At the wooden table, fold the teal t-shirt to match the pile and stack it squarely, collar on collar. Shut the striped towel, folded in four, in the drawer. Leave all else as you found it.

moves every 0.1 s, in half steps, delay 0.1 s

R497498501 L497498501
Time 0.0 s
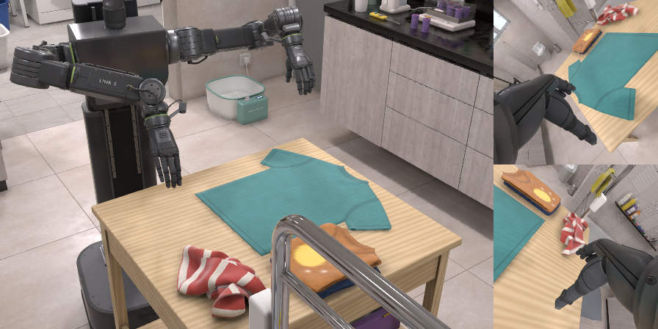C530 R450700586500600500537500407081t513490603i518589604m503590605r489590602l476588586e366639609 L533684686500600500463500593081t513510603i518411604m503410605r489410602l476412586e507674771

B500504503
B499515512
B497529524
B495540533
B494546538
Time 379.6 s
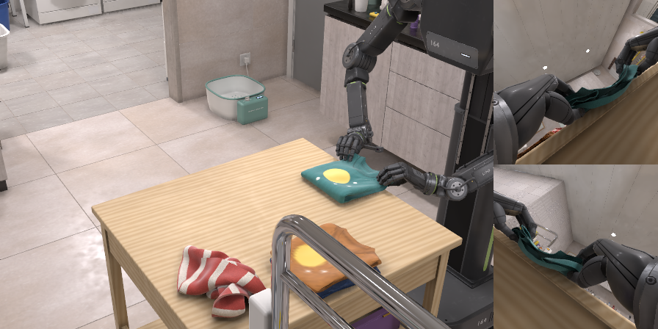C530 R574735662466541415485409462004t514533603i518550605m503550605r489546603l477547592e595693766 L593735632409541503541591498006t514468603i518450605m504450605r489454603l476453592e704705649

hold
R502496501i499485495l500499500 L502496501
R502492501m500495498 L502492501501500498500
R502486501501500498500 L502486501
R502482501502500496500t502521490i499485494r500498500 L503482499502500496500
R503480499m500495498 L502478501504500497500
R503478499504500497500 L502478501504500497500
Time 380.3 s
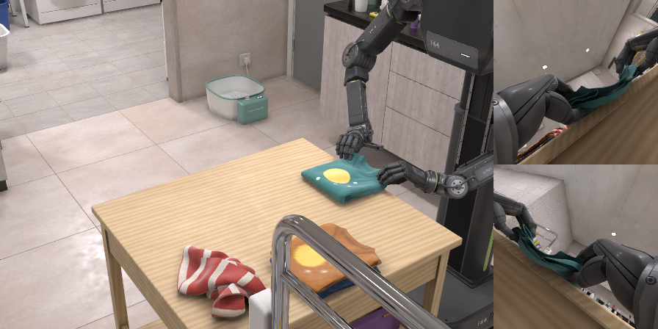C530 R574734662466541415484409462004t514533604i518550606m504550605r489545602l477546592e594693767 L593734632409542503542591499006t514468603i518450605m504450605r489454603l477454592e705705649

R501478498505500496500 L500476500504500497500
R500476500503500495500m500495498 L501478498503500495500
R498476499503500495500 L499476497503500495500
R496476498504500493500 L497476496504500493500
R496476495504500493500l500499500 L495476497505500494500
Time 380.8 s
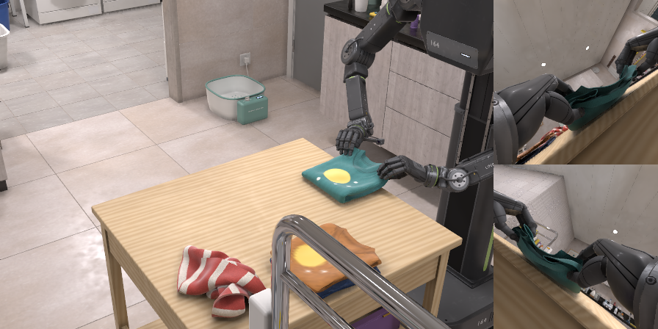C530 R574729662467544417481410460004t514533604i517549606m503549604r489544602l477546592e594691770 L593729632411545504545589501006t514468603i518450605m504450605r489454603l477454592e708704647

R493476496505500494500 L494476495505500494500
R489474494505500491500 L492474494505500494500
R489474492505500491500 L490474493506500492500
R487472491506500489500 L489472492506500489500
R487470491507500490500 L487470491507500490500
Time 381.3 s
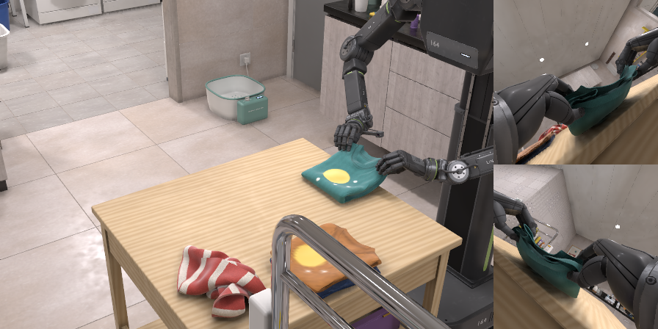C530 R572725661470549418476413457004t514533604i517549606m503549604r489544602l477545592e593689772 L591725631413549506549587504006t514468603i518450605m504450605r489454603l477454592e709703643

R487466491507500490500 L485468490507500490500
R483464489508500489500 L483466489508500489500
R480462487509500487500 L480462487507500488500
R479460484509500487500 L477460483507500486500
R475458483507500486500 L475458483510500485500t500492498
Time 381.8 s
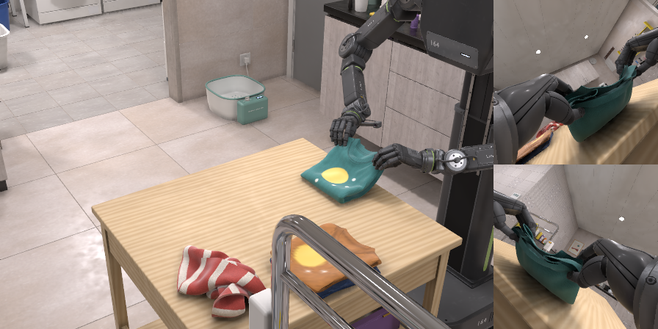C530 R568719659474556421469418452004t514533604i517549606m503549604r489544602l477545592e592688774 L588719629417555508556583509006t514468603i518450605m504451605r489454603l477454592e709702633

R475456483507500486500 L474456482510500485500
R474454482507500486500 L474456482510500485500t500490497i500507498m500503499
R474452482508500484500 L474456482510502485500t501487495i500509497m500504498r500502499
R472454481510500485500 L474456482510502485500t501485494i499511497m500505498l500501500
R472454481510500485500 L472454481510500485500t501483493i499512496m500506498
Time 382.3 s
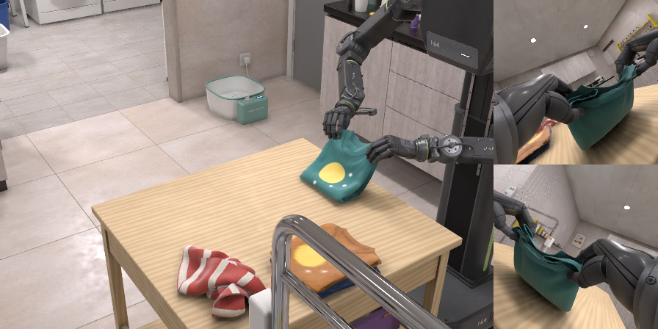C530 R563711655480562425461424448004t514533604i517549606m503549604r489544602l477545592e589686773 L582711625423563512564576514005t514468603i518450605m503451605r489454603l477454592e705698617

R474456482510498485500 L472454481510500485500t502481491i499513495
R473456483510500485500 L474454482507500486500t502480491m500506498
R473456483510500485500 L476454481507500486500i499513495r500502500l500501500
R472454485509500487500 L476454481507500486500t502482493i499512496
R474454484509500487500 L477454483509500487500t501484494i500511496
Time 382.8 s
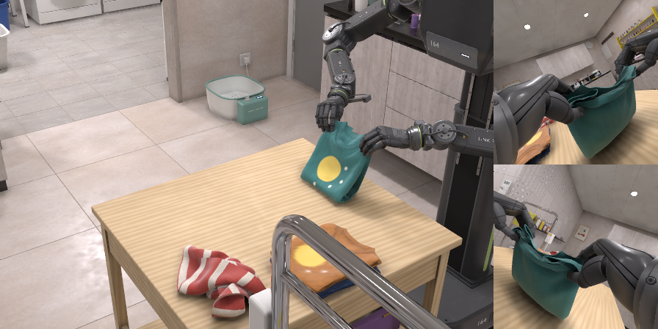C530 R557702651487569429454432443004t514533604i517549606m503549604r489544602l477545592e576676769 L576702622430569517571568519004t513468603i517451605m503452605r489455602l476455592e697690602

R476454485508500489500 L477454483508500489500t501486495i500511496m501505498r501502500
R478454486508500489500 L478454486507500490500t500491497i500508498m501504499r501502500l500501500
R480454487507500490500 L480454487506500489500e461454454
R481454490507500490500 L481454488505502491500r500502499
R482456491506500492500 L482454486505500491500r500502499
